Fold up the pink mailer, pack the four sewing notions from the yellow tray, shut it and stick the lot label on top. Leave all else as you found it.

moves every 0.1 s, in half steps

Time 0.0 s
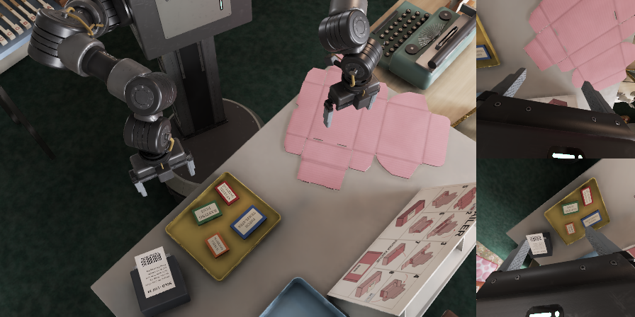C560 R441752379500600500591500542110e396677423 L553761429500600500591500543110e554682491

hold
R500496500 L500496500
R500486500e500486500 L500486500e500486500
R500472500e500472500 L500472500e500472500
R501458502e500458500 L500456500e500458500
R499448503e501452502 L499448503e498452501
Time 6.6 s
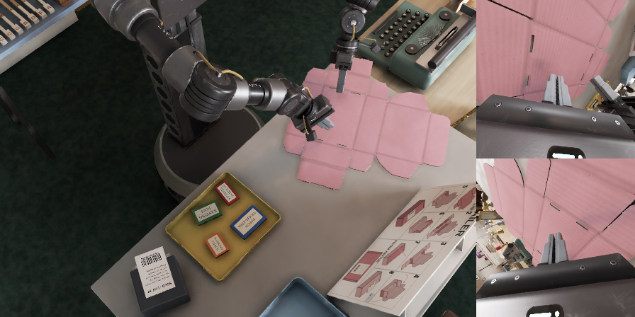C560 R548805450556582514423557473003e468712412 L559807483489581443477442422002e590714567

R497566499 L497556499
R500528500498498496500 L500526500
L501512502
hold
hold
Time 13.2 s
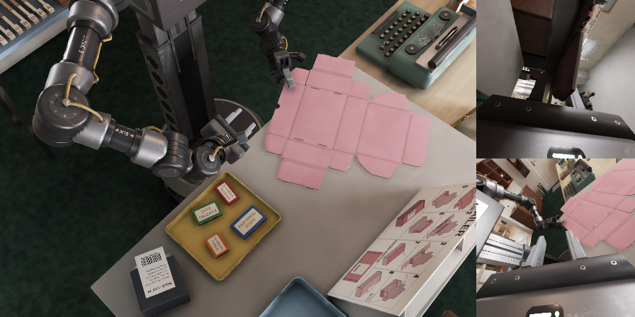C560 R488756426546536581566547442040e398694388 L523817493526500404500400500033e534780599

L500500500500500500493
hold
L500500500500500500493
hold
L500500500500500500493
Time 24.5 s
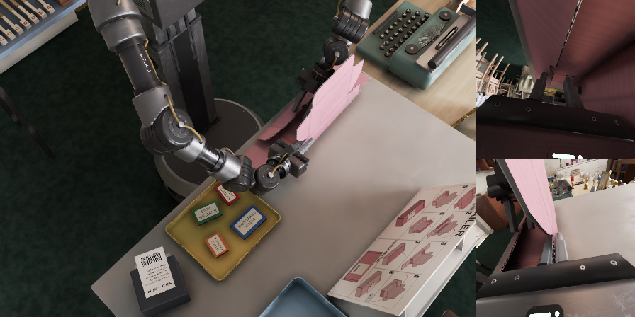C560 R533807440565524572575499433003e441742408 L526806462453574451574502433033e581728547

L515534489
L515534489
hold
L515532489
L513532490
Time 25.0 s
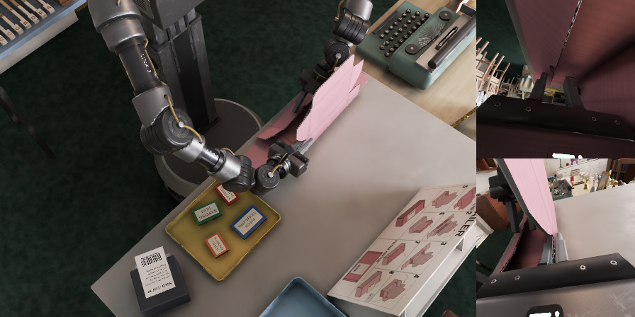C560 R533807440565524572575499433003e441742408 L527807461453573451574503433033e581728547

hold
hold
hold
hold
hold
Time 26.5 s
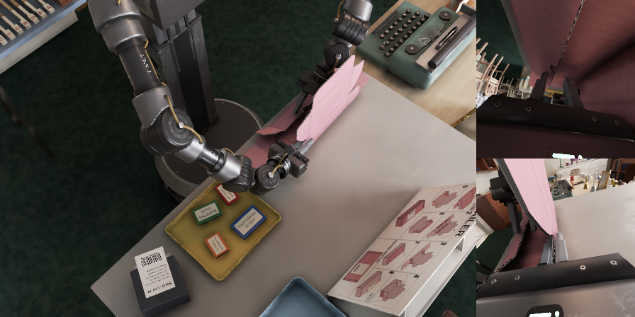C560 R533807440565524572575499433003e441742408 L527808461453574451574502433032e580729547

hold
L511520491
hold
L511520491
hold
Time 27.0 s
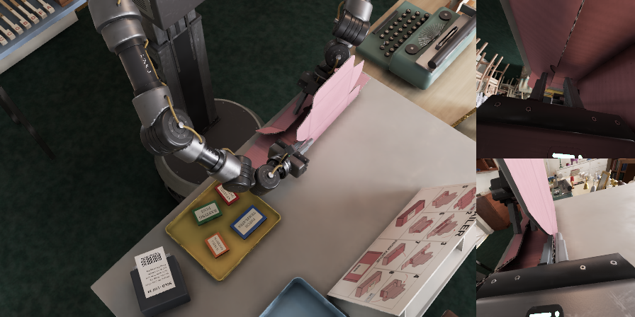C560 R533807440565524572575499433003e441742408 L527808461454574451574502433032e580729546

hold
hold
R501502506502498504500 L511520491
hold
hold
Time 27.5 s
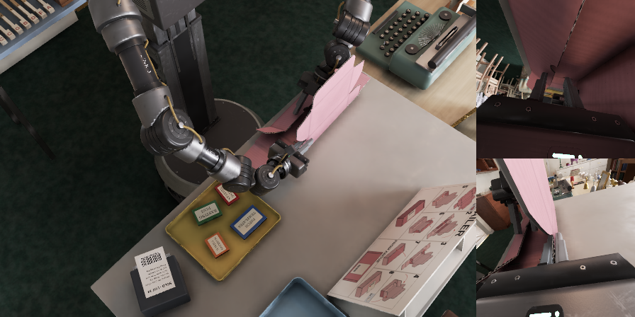C560 R533807440565524572575499433003e441742408 L527808461454574451574502433032e580729546

hold
L512520492
hold
hold
hold
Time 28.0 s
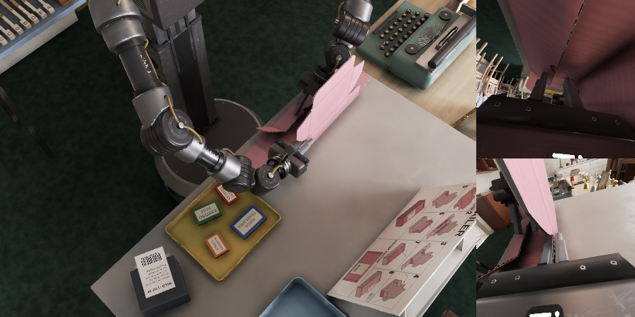C560 R533807440565524572575499433003e441742408 L527809460454574451574502433032e580729546

L510514493498498495518
L507484497
L506452504e518466510
L507432521493504494500e527450525
L515430542486516489500e531450549
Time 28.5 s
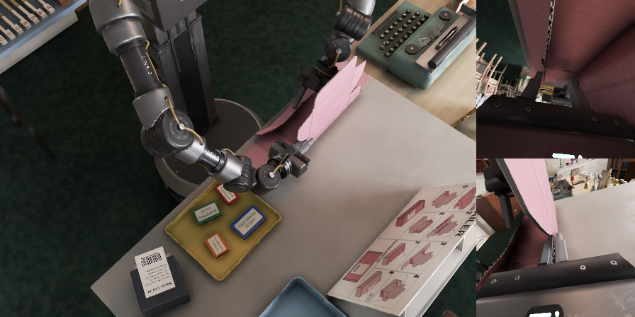C560 R533807440564524573575501434003e441742407 L528801461455574450574500433050e583724548

R499502503 L528446562467540476500e531460578
L537462571448562462500
L544472577437574454500
L546474576433576449500
L549480572430574448500
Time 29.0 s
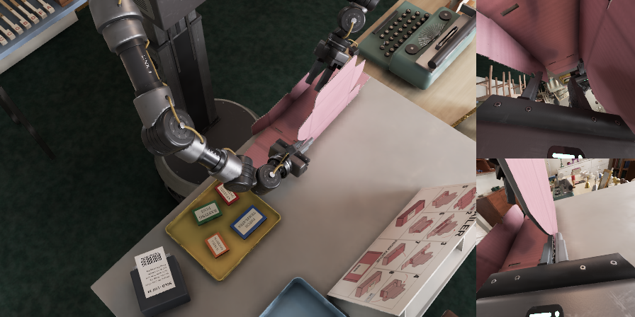C560 R533807441564524573575501434003e441742408 L537791478451566444528451418050e590716570

L554488570427572446500
L561496567426568444500e500484581
L566500562425566442500
L567504560425562442500
L568508557424558440500
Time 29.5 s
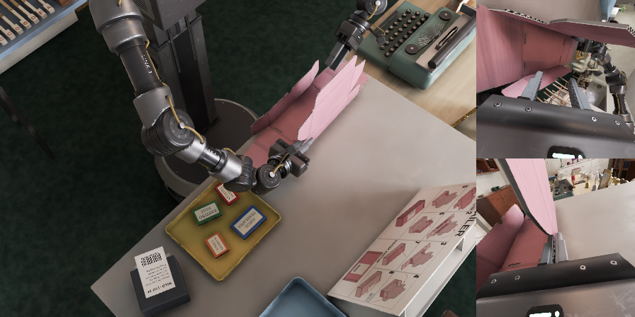C560 R533807441564524573575501434003e441742408 L550789493445554437463416461050e590712590

L573512548423556438500
L577520533421554437500
L574534508421550437500e499528470
L567546483420546435500
L545560464418542432500
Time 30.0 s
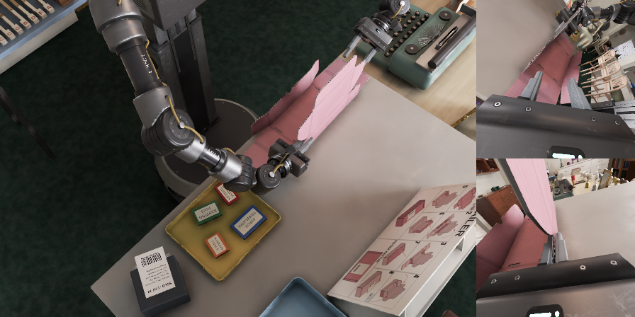C560 R533807441564524573575501434003e441742408 L570795500439539431422456545050e589717589

L522564457423536436500
L505552467448522458500
L500528480476508482500
L500510491
hold
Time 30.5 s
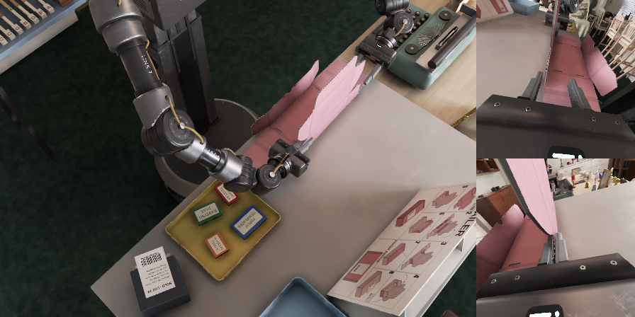C560 R533807441564524573575501434003e441742408 L573805494437531429425501567050e585731579

L499502498
hold
hold
L480512476
L460522461
L445520472
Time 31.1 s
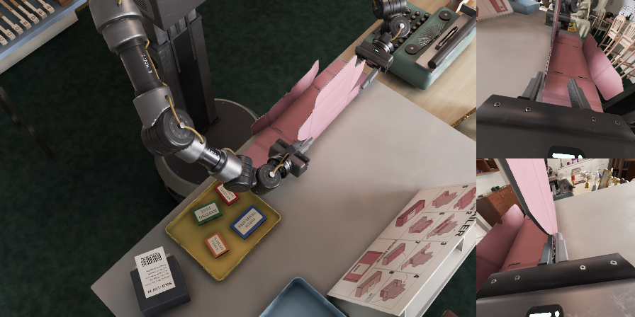C560 R533807441564524573575501434003e441742408 L569807490437531429425500566050e584733576

L449508504
L448500515
L447498509
L446500492
L448500482
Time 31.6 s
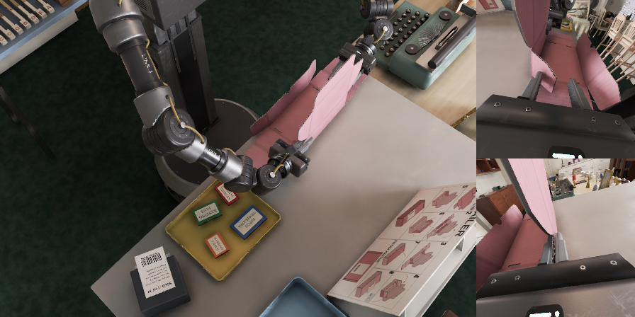C560 R533807441563524574576501435003e442742408 L557808490438531428425500566050e585732578

L451500474
L462500469
L478500462
L492500458
L503500454
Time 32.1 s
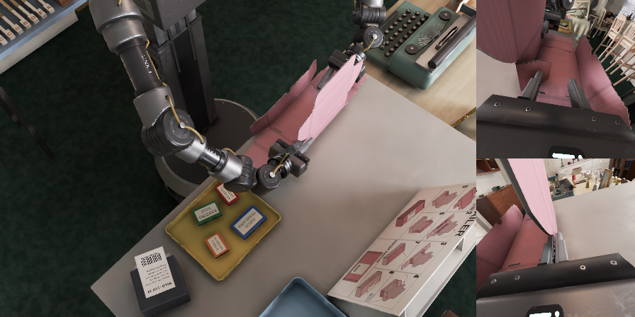C560 R533807441563524573576501434003e441742408 L549808482437531429425500566050e584733572

L511500457
L512500473
L509500496
L516500541
L528498584
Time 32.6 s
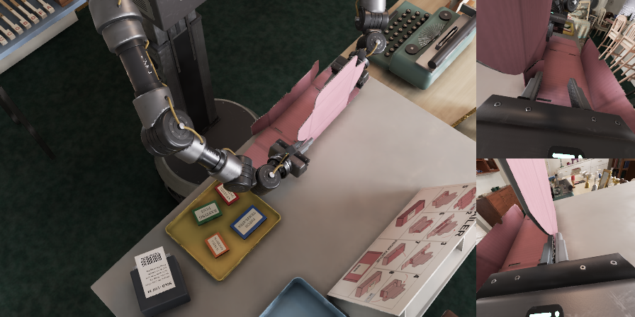C560 R533807440564524573575501434003e441742408 L551808479437531429425500566050e583734570

L536496611
L529492616
L503492613
L472492607e496478592
L445496600e489484591
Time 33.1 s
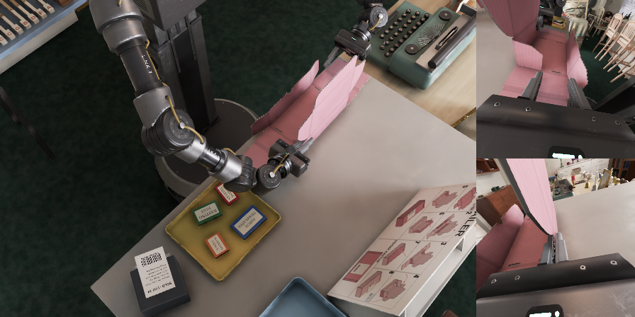C560 R533807441564524573575501434003e441742408 L554807506437531428425500566050e585727591

L430498596e485488584
L416502580e481498570
L411504556e481508550
L446508496
L490510441
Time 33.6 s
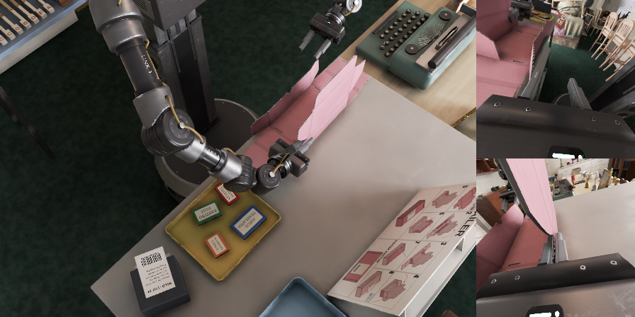C560 R533807441564524573575501434003e441742408 L536807522437531428425500566050e582728606

L528508417
L541504426
L533502439
L515500442
L499500441
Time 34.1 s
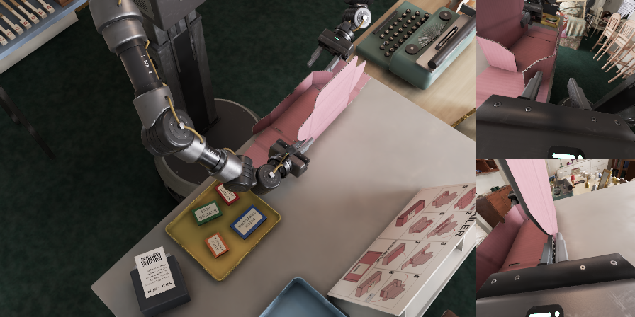C560 R533807441564524573575501434003e441742408 L542808505437531429425500566050e583732593

L490498441
L479500448
L468500460500500500460
L465502476500500500460
L471498489500500500460
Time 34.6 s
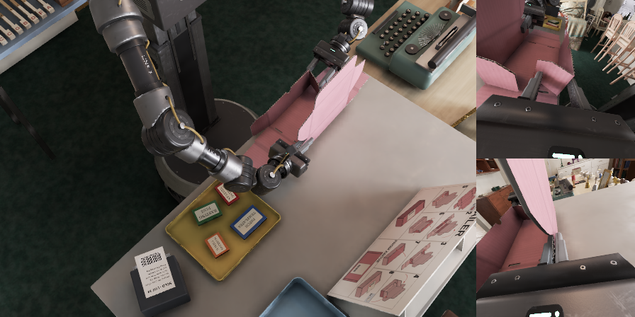C560 R533807441564524573575501434003e441742408 L537808494437531429425500566044e583735585

L483498497500500500463
hold
hold
L501502497
hold
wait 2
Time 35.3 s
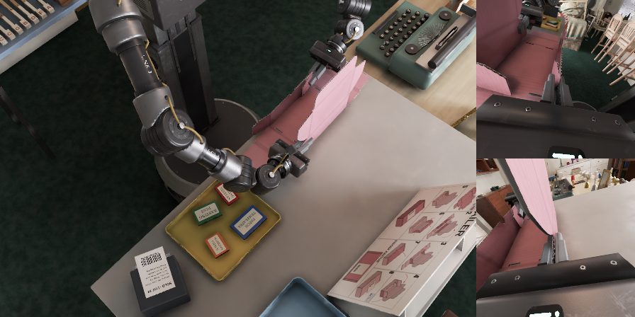C560 R533807440564524573575501434003e441742407 L535808494437531429425500566006e583736585

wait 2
L501502497502500499528
L507502492
L517500490
L529494500
L537488518
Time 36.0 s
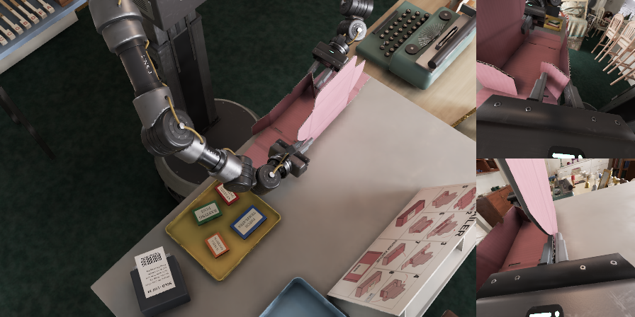C560 R533807441564524573575501434003e441742407 L537808492437531429425500566033e583735585

L542486540
L546486556
L546480576e506462557
L544474586e504456562
L531478567
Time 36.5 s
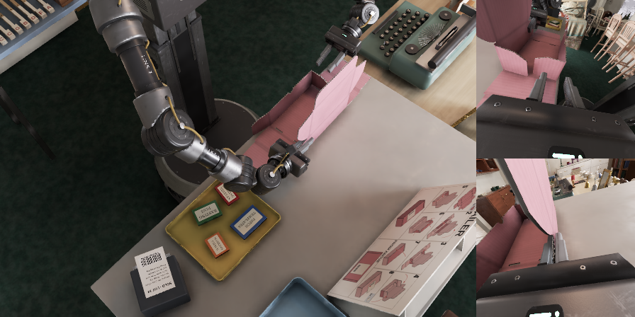C560 R533807441564524573575501434003e441742407 L549803507437532429425500566034e585727597

L516486539
L504496514
hold
hold
hold
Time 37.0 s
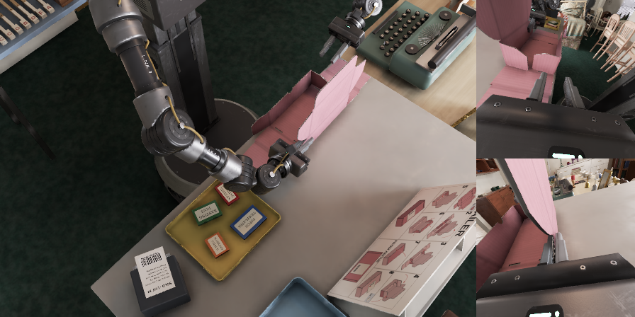C560 R533807441564524573575501434003e441742408 L551802512437531429425500566034e584724601

L531496510528488522472
L561492518558474546500
R499496498501500497500 L583490523575464558500
R498492496505500496500 L578494521575460558500
R498488495506500493500 L581506518574456556500
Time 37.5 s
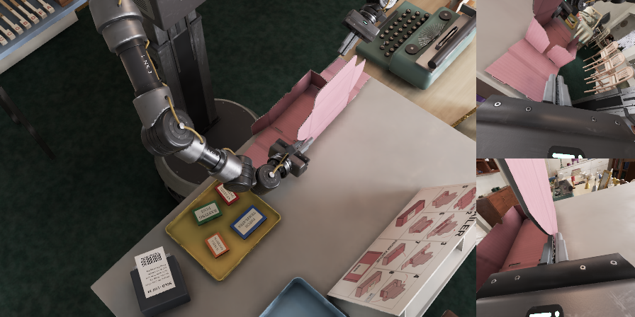C560 R533806441564523573575501434003e441742408 L564800516440541432423449538002e585719604

R498488495506500493500 L578518513574454556500
R497488497506500493500 L574532508573452554500
R497488499506500493500 L564540501570452552500
R499492498505500496500 L548556494559456541500
L522562481543466531500
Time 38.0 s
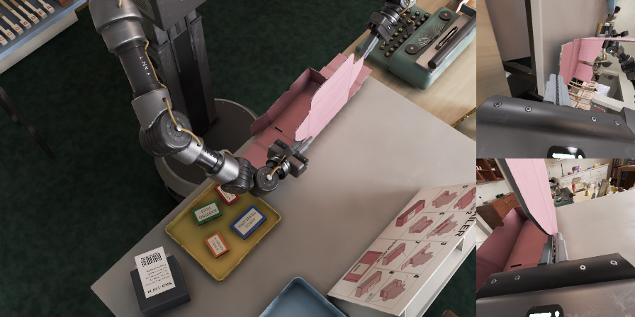C560 R533803440565517574575501434003e439744408 L581808518444555437453417470002e586721597

L486546465524482518500
L461514448509494505500
R500504500497500499500 L454470453503498497500
R501510502495500502500 L460436470504500494500e511456519
R502514504492500506500 L466418474497500488500e511446530
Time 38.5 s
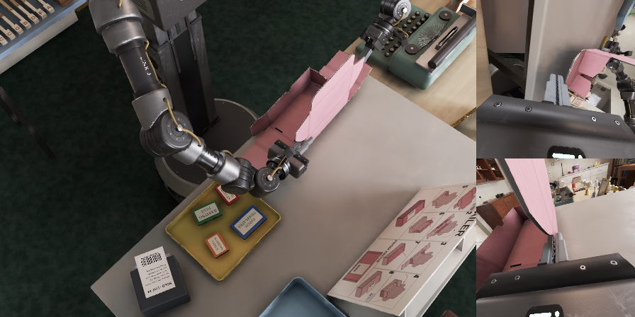C560 R533804440565518574575501434003e440744408 L575808508446559439461419456002e587722594

R502514505492500506500 L464422466490500483518
R502512504494500505500 L459436457486500478500
R502510504495502502500 L453452455486500478540
R501506502495502502500 L453474451486500478540
L460492446486500478528
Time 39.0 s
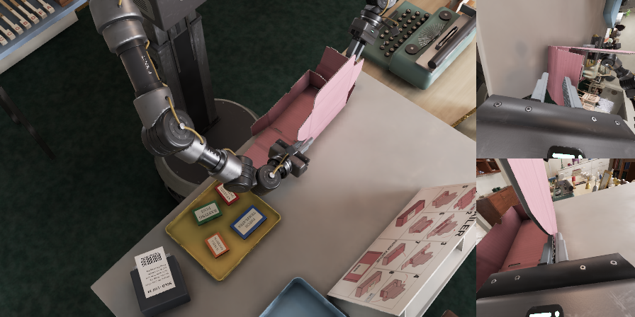C560 R533807441564523573575501434003e441742408 L564795499457561433447423464036e587716598

L459502435485500476500
L455502430486498478500
L452492443489496476500
L457486463495494476500
R502502499 L474504477499494478500
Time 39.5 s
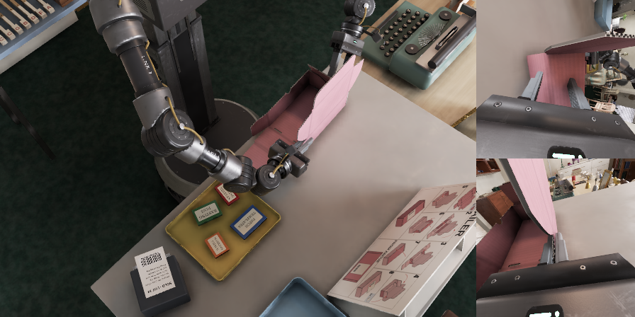C560 R533807441564524573575501434003e441742407 L554793485471561427433432469049e587722591

L493532484505492478500e499516470
L502546486524480467500e505506434
L504542485545468453500
L504534485551462448500
L509534485547464450496
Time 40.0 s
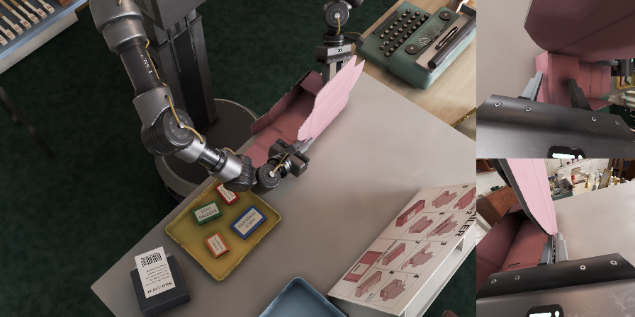C560 R533807441564524573575501434003e441742407 L553801482505581441425464444050e588722569

L510540489540468458500
L515544493536472464490
L517542499527478472500
L512540503515488484497
L513532509
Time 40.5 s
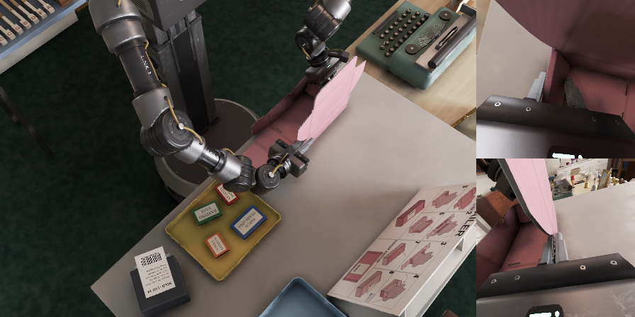C560 R533807440564524573575501434003e441742407 L555809480536586465433498426038e577723534

L513522514504498498462
L514506516
L513498514
L511498510
hold
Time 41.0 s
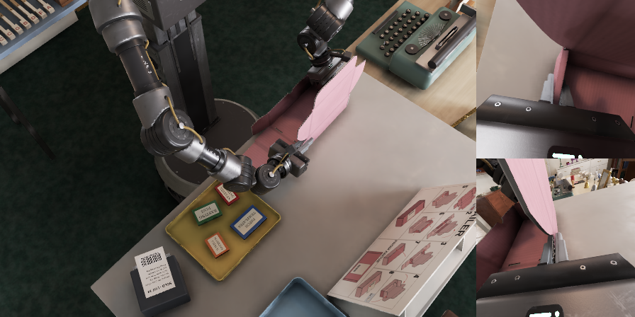C560 R533807441564524573575501434003e441742407 L557812483537586466434499425009e579724537

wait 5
L503500501
hold
hold
L503500501501498502508
hold
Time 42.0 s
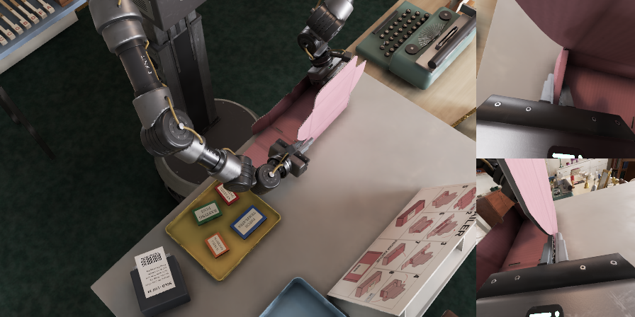C560 R533807441564524573575501433003e441742407 L557812483537586466433500426009e579723537

hold
L503502501500500500508
hold
hold
L500508500
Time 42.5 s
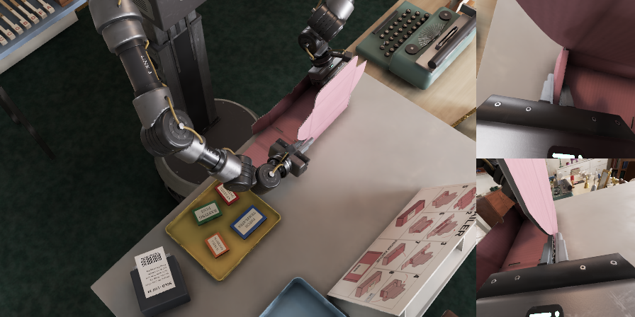C560 R533807441565524572575501433003e441742407 L558812483537586466433500426009e579723538

L500518500
L500526500500498500508
L501532502500498500508
L501532502
L503532501
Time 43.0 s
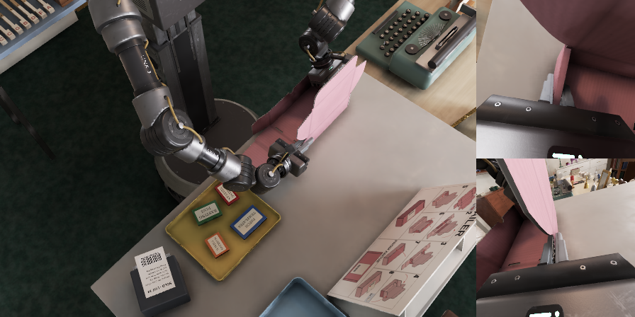C560 R533807441565524572574500433003e441742407 L557814483536588468433500425010e579724538

hold
hold
L505526498495500494500
hold
L505526498
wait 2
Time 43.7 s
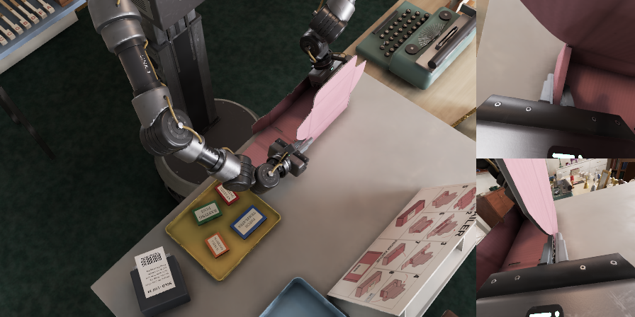C560 R533807441565524572574500433003e441742407 L557815483534589469433500426010e579725538

R502502499501498502510 L504514500497500497490
R502502499501498502521 L503504501499500498500
L503500501499500498500
hold
R500498500
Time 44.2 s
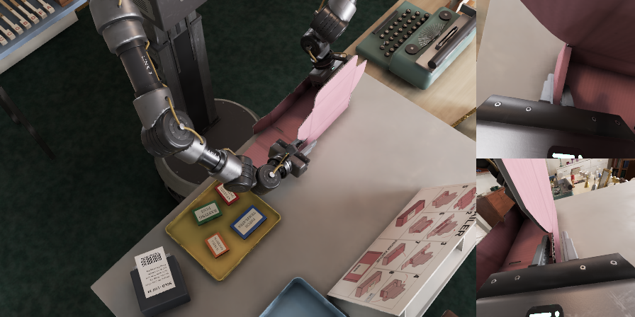C560 R533807441564524573575501434024e441742407 L558814483534589469433500425009e579724538

R495498498499500498527
R467504485
R434508471498500501500
R421508461494502505500
R430504466490504507500
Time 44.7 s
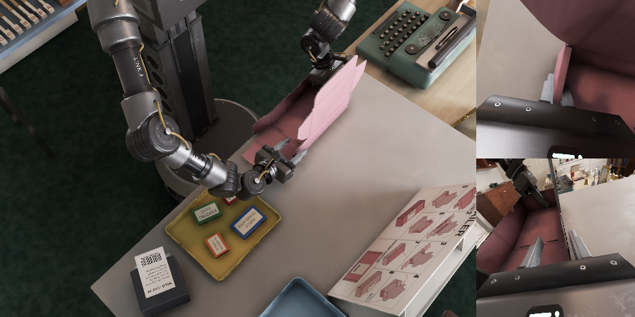C560 R523808436564526572574500433051e433739403 L558814483534589469433500425009e579724538

R447504496492504506500
R460502527
R476502548
R489500553
R502500556500498500500
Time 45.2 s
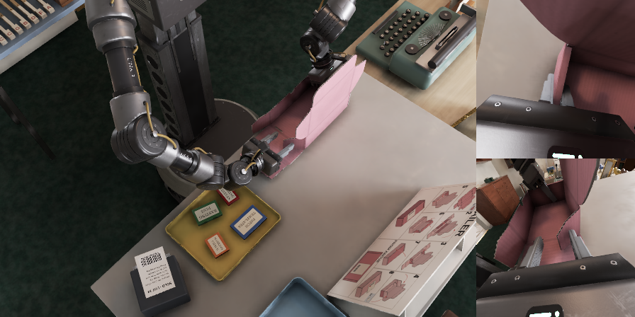C560 R514808443565531569573500432051e426735399 L557814483534589469433500426009e579724539

R510500555
R521500550
R528500542 L501502497
R534500526
R540500515
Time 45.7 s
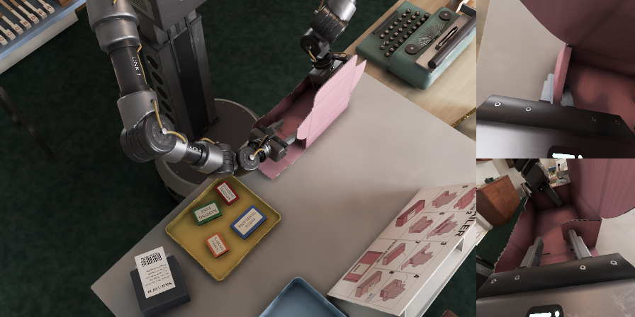C560 R520808452565531570573500432051e431736401 L557814483534589469433500426009e579724539

R544500500
R543500493
R529500491
R506500493
R460500481e475486485
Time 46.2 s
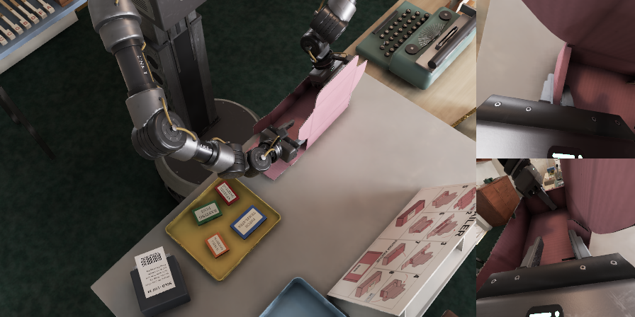C560 R527808452564531570574500432050e437738403 L558814483534589470434500425009e579724538

R419500462
R393496450
R388492457e402478468
R391492484e401480475
R391496512e400490484
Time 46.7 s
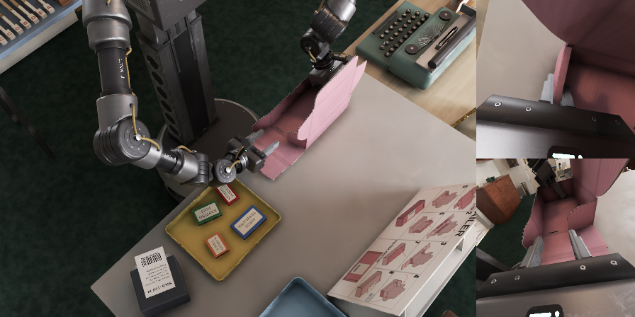C560 R501807444565531570573499432051e418732396 L557814483534589469433500426009e579724538

R396496541e410490491
R401498557e420494497
R411500576e430506506
R434506581e450516510
R500508553e501524511
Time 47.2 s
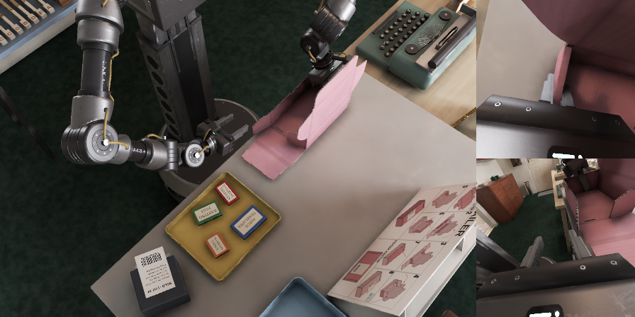C560 R480807459565531570573499432051e399733396 L557814483534589469433500426009e579724538

R560510516
R586506485
R572504474
R559500480
R554500493
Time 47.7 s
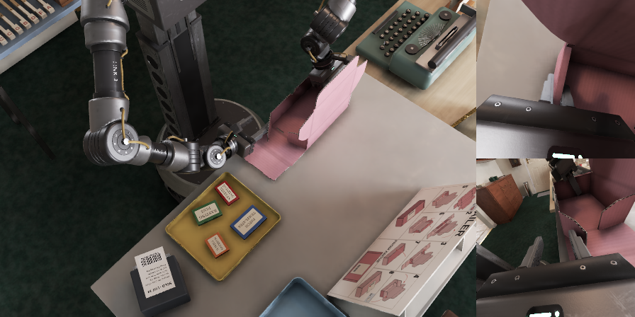C560 R497808456565531570574500432051e410736398 L558814483534589470433500425009e579724538

R556500507
R557500518
R551500529
R538500535498500501460
R519500537500500500460
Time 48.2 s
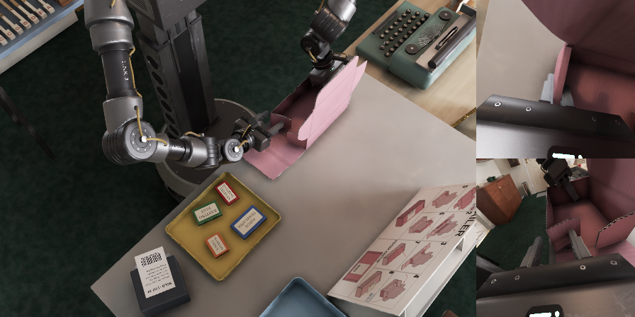C560 R508808462564531570574500432051e419739400 L557815483534589470433500426009e579724538

R508498532500500500460
R499500518
R499500507500500500471
hold
hold
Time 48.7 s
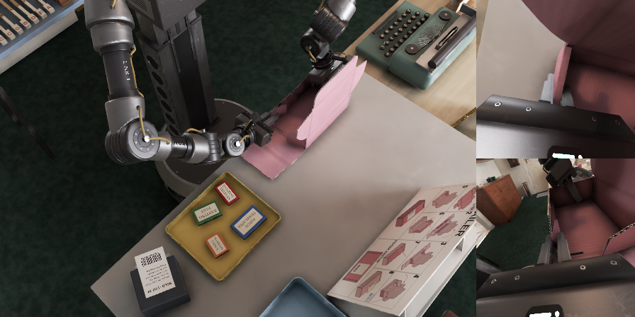C560 R509808465565531570573500432007e421741401 L557814483534589469433500426009e579724539

R500500500
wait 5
R500500500500498500528
R506500493
R510498482
R502494471
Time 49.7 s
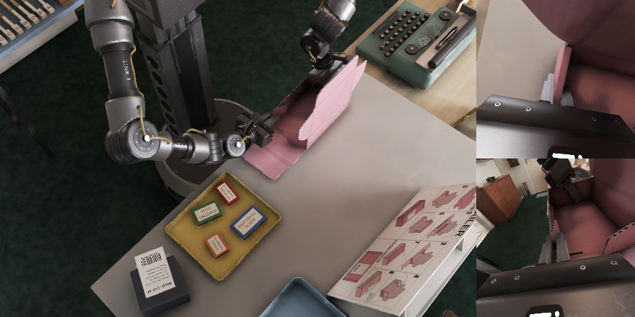C560 R510808464565531570574499432006e421741401 L557814483534589470434500425009e579724538

R488488459
R466484450
R444482440e449464475
R425478442e436458475
R420476446
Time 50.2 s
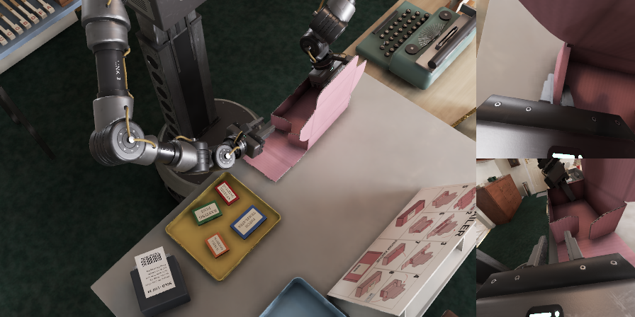C560 R502805454565531570574499432034e412734396 L557814483534589470434500425009e579724538

R439478464
R465486481
R489494494
hold
R501500502
